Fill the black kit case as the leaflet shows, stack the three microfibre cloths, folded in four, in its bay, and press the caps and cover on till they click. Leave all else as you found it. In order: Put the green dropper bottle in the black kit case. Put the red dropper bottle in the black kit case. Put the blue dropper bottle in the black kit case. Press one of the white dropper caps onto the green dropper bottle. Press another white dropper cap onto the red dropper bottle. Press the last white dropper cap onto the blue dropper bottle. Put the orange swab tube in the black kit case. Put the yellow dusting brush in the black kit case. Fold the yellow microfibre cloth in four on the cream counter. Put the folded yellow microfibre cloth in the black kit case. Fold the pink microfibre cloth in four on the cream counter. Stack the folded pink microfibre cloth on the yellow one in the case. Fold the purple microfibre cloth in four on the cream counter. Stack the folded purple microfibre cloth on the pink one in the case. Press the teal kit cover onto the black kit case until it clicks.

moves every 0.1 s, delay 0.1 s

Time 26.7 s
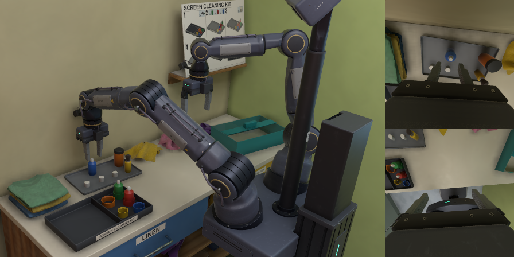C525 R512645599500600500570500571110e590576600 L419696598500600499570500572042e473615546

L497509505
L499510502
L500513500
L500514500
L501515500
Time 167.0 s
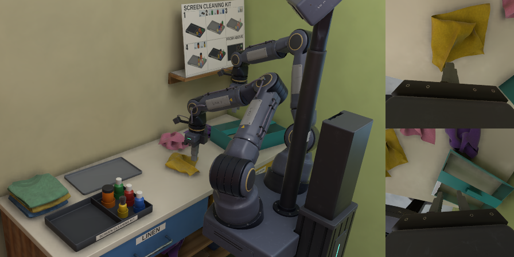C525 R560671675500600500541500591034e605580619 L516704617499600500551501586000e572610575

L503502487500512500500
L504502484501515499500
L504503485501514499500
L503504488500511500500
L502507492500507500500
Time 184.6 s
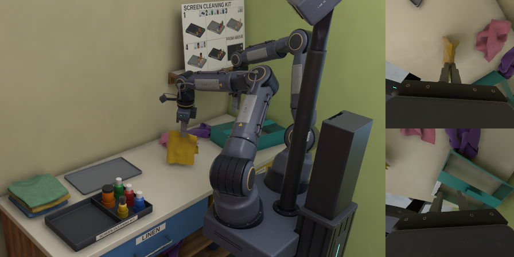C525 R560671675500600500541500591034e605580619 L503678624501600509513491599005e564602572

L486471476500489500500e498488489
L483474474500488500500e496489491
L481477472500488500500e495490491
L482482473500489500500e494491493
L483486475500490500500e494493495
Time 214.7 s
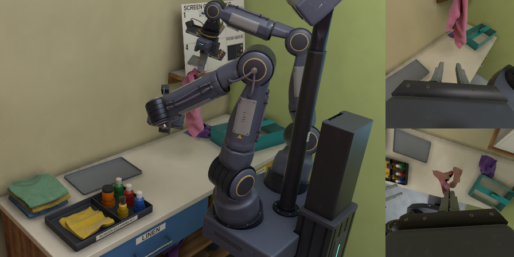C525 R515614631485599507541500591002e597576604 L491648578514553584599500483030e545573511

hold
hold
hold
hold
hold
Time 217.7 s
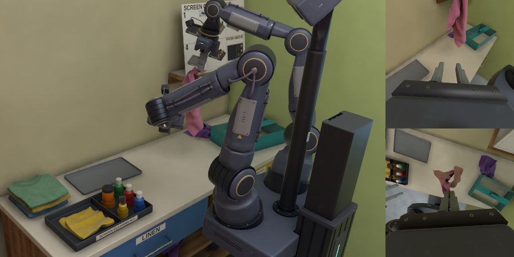C525 R515614631485599507541500591002e597576604 L491648578514553584599500483030e545573511

hold
hold
hold
hold
L499499502501501500503
L497499505502503499500
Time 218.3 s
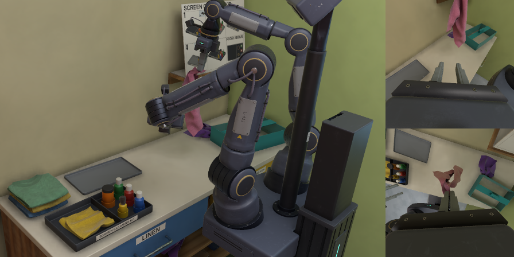C525 R515614631485599507541500591002e597576604 L491648578514553584599500483030e544573510

L494500511504506499500
L491500516505508498500
L491499520506510498500
L492498522507510498500
L493497524508510498500e420539452
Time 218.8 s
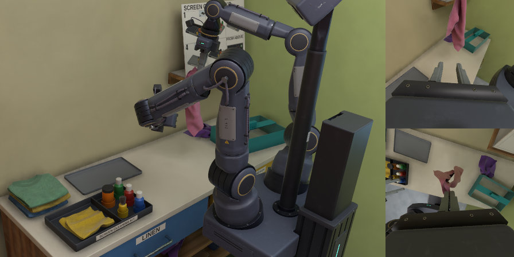C525 R515614631484599507541500591002e597576604 L487648586527546585595499470033e516579490

L494498527508511498500e423544473
L496500532508512497500e428546493
L498500535508512497500e433549504
L503499536508512498500e441550513
L507499537508512498500e447550522
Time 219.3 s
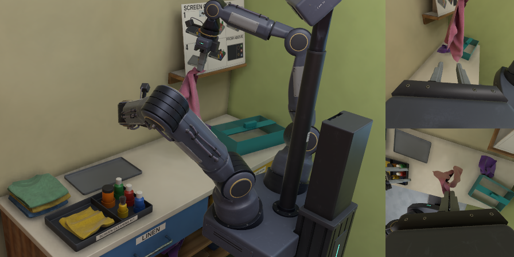C525 R515614631485599507541500591002e597576604 L484647602547531583587501450033e479604486

L511500533506510498500e460543524
L514501528505507498500e471535522
L514502519503504499500e481527515
L511502511e486523508
L506501505
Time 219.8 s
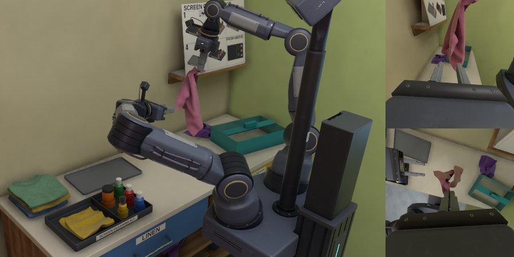C525 R515614631485599507541500591002e597576604 L489648616559522577579503439033e464621495

hold
hold
hold
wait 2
L500497499
L498494497501499500500
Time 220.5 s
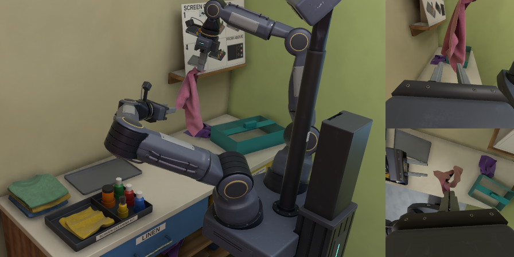C525 R515614631485599507541500591002e597576604 L490649617559522578579503439033e464622495

L495491495502498500500
L493487493502497501500
L490484490502496501500
L489481488502496501500
L488478486502496501500
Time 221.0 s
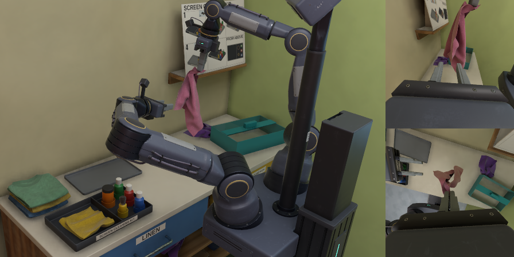C525 R515614631485599507541500591002e597576604 L485643614555521581582506443033e467620488

L487474484503495502500
L487473482503494503500
L488471481503494503500
L490469480503494504500
L492470479503494505500
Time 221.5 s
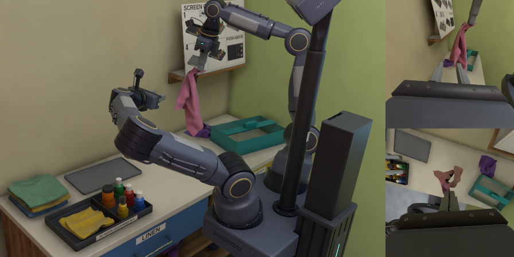C525 R515614631485599507541500591002e597576604 L478629604546519587587512452033e476613477

L494469479503494506500e527481480
L496469479503494507500e529480482
L499470481502494508500e531479485
L503472484501495508500e531480489
L506474487501496509500e532479493
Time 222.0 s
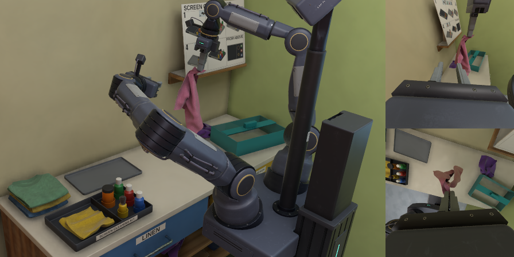C525 R515614631485599507541500591002e597576604 L475614594533521592589524462033e492602469

L508478490500497510500e533478497
L511483494499498510500e532477501
L513487499497499510500e531478506
L515492503496499509500e530477511
L515498507495500508500e528478516
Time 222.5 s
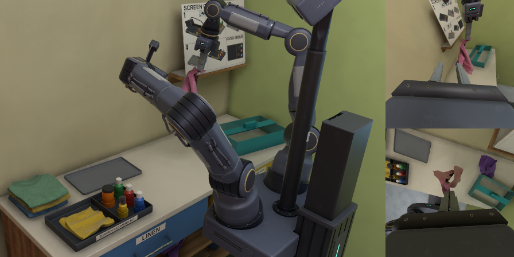C525 R515614631485599507541500591002e596576604 L480604590524528593585539466033e509590471

L515504511494501507500e524479520
L515510514493502505500e520480525
L514515516492502504500e516482527
L512520517492503502500e511485529
L511524518492504501500e506487532
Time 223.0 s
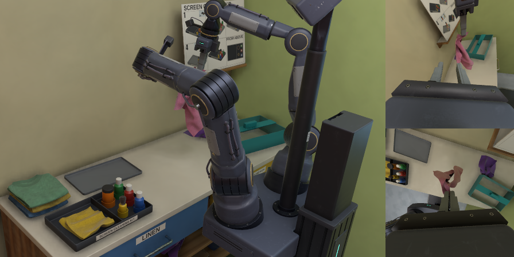C525 R515614631485599507541500591002e596576604 L487609597523542588581542458033e518580484

L509527518492504499500
L508529517493504498500
L507530516494505497500e491495530
L505531514495505495500e486498529
L503531512496505493500e482501527
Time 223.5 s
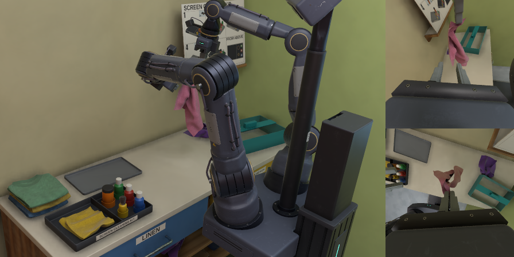C525 R515614631485599507541500591002e597576604 L490624607531552580578534447033e515577499

L503530511497505492500e480504525
L502526509498504492500e479506521
L502523507499504492500e477508517
L501521506500503491500e476509514
L500518504501502490500e476510511
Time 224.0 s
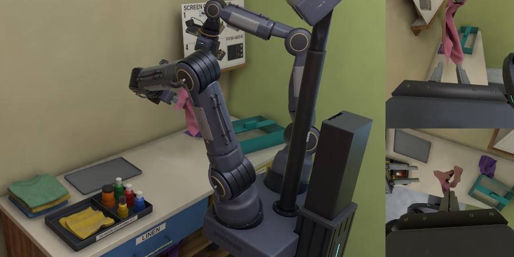C525 R515614631484599507541500591002e597576604 L491639612546549574577520439033e504580509

L499515503502502490500e476512508
L499512502502502491500e477513505
L498509501503501492500e478513503
L498507501504500492500e480512501
L497505500504500492500e481512500
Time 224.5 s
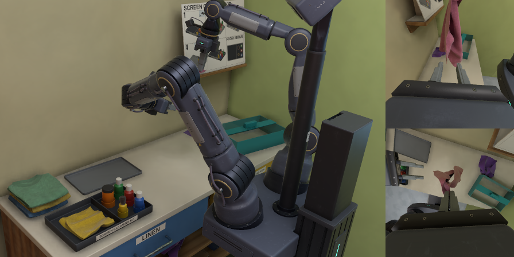C525 R515614631485599507541500591002e597576604 L490646614555537575578509438033e492586511

L497503500503500493500e483512499
L497501499503500494500
L497501499503500495500e488510497
L497500499503500496500
L498500499503499497500
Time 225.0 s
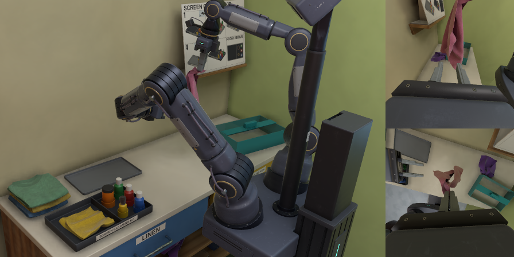C525 R515614631484599507541500591002e597576604 L488647614559526577579504438033e485592510

L500499499502499498500
L501500499501500499500e494504498
hold
hold
L501499500500500500500
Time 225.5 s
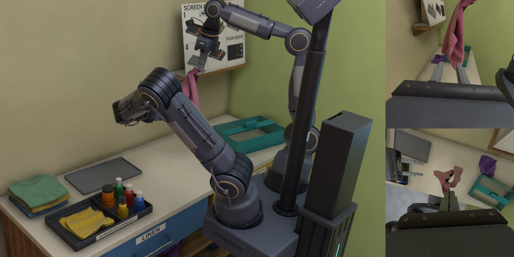C525 R515614631485599507541500591002e597575604 L487648613559522577579503439033e484593509

hold
hold
L503500503
L507501508
L511503513
L514504516
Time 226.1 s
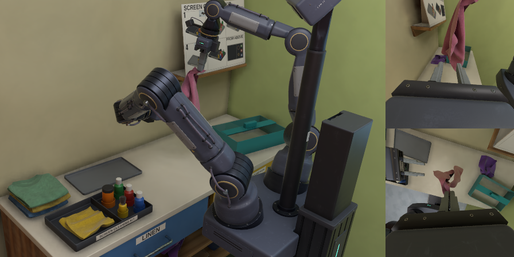C525 R515614631485599507541500591002e597575604 L489648617559522577579503439033e483593511

L515504517
L515504517500500500487
L513503515
L511503512500500500467
L507502507
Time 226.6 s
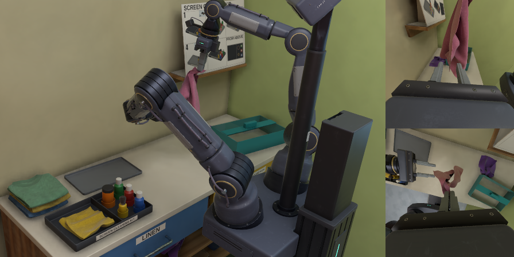C525 R515614631485599507541500591002e597575604 L495651625559522577579503439033e480595516

L505501503
hold
L501499500
L501499500
hold
hold
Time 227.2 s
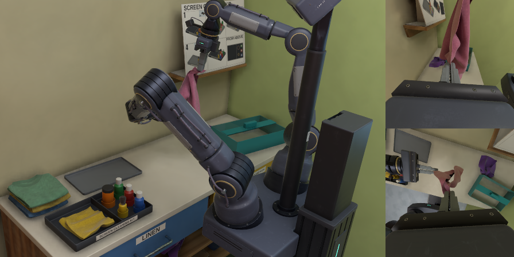C525 R515614631485599507541500591002e597575604 L496651626559522577579503439002e480596517

hold
R502500499 L501500498499500501500
R503502498500499500500 L500501495498500502500
R506504497500498499500 L500502491495500504500
R508507497500497499500 L500503488492501507500
R510510497500495498500 L500503485491501508500
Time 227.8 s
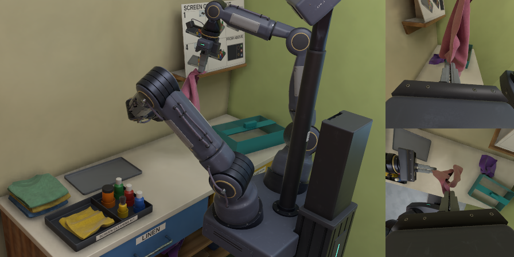C525 R517616630486599507539500592002e599575604 L496652623558531575579503438002e484593516

R510512497500495498500 L499504483490501509500
R511513496499495498500 L499504482489501510500
R511514496499495498500 L499503482488501510500
R511514497499494498500 L500502481489501509500
R511516497500494498500 L500501481489501510500
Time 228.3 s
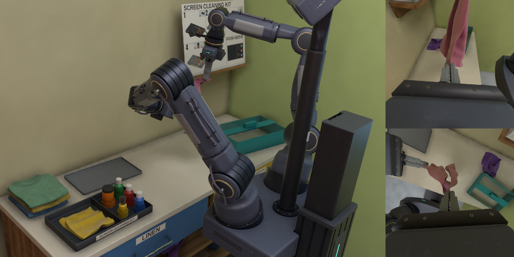C525 R522623629489599504529499596002e603575605 L495654614552554566577504436002e493586512

R510516497500495498500 L500500481489502510500
R510517497500495498500 L501499481488502510500
R509518497499495498500 L500499481488501509500
R509518496499494498500 L501499482489501509500
R508519496500494498500 L502498482489501510500
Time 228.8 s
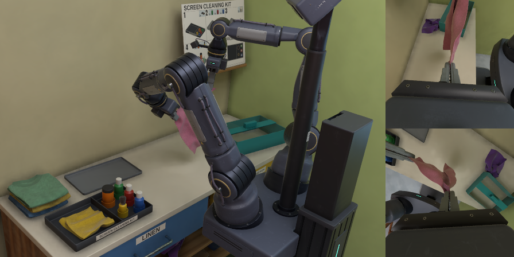C525 R526633627492600502520499598002e607575605 L495654604543574552575503434002e502581508

R508519496500495498500 L503497482489501510500
R507520495499495498500 L503497482489501510500
R506520494499494498500 L503498483489501509500
R505519494500494498500 L504498484489501509500
R505519494500494498500 L504497485488502510500
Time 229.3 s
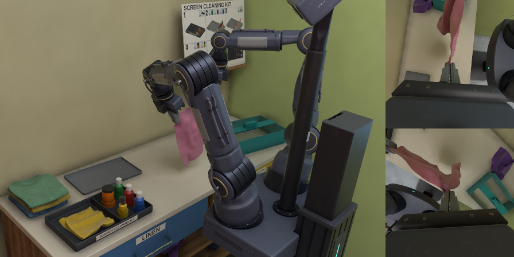C525 R529644625496600501510499600002e607575606 L496653595529589535573502432002e507579505

R505519493499495498500 L505497485488502510500
R505519492499495498500 L506498486489501509500
R504516492500495498500 L505499487490501508500
R503514493500496498500 L505499489491501508500
R502510495500497499500 L504499492494501506500
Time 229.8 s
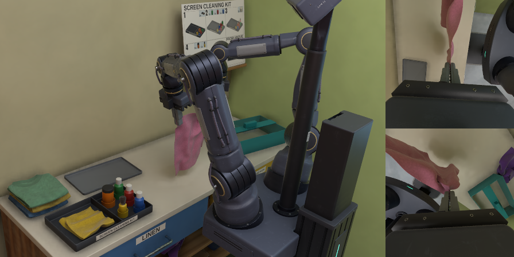C525 R531653621500600500501500600002e606575606 L498652589515598516572500430002e510578506

R502506497 L503499495496500503500
R502502498500499500500 L502499497498500501500
hold
hold
hold
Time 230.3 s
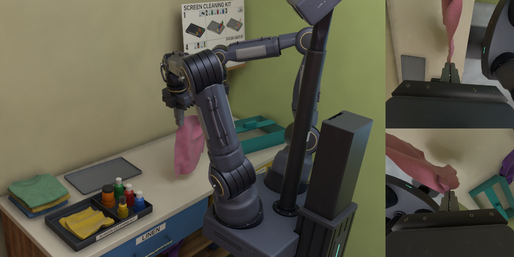C525 R532655621500600500499500600002e606575606 L499652587512599512572500430002e510578506

hold
hold
hold
hold
hold
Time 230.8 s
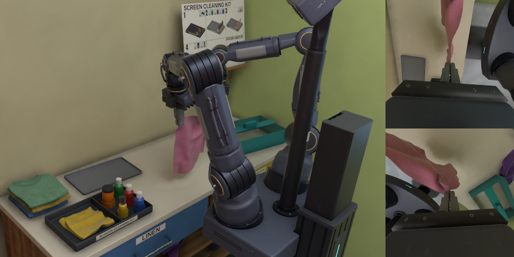C525 R532655621500600500499500600002e606575606 L499652587512599512572500430002e510578506

hold
hold
hold
hold
hold
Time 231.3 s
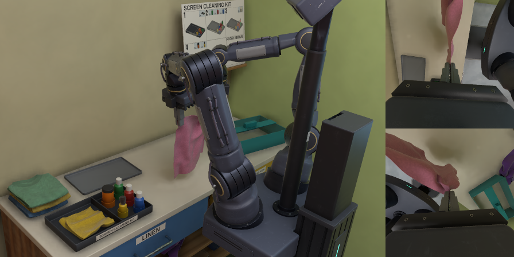C525 R532655621500600500499500600002e606575606 L499652587512599512572500430002e510578506

hold
hold
hold
hold
hold
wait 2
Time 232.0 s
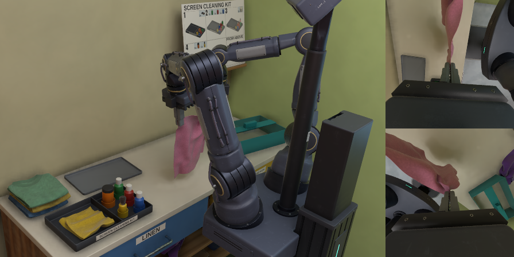C525 R532655621500600500499500600002e606575606 L499652587512599512572500430002e510578506

hold
R503502498 L500501500
R505505497 L499502501
R507510495 L497505503
R508515495 L496508505
R505519498 L493512509
R501521503 L490514512
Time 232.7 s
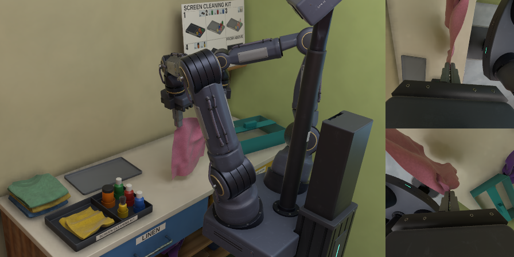C525 R534660619500600500499500600002e606575606 L497655589512599512572500430002e508578509

R496521507 L488515514
R492519510 L487515514
R489518512 L487515514
R487516514 L486515513
R486515515 L486516513
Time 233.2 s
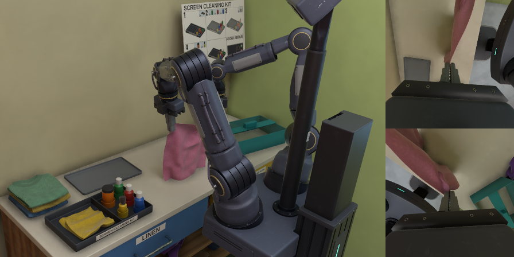C525 R530671624500600500499500600002e597577608 L490663597512599512572500430002e502581519

R486514516 L487515512
R485514517 L488515512
R485513516 L488515512
R485514516 L488515511
R485513516 L488515511
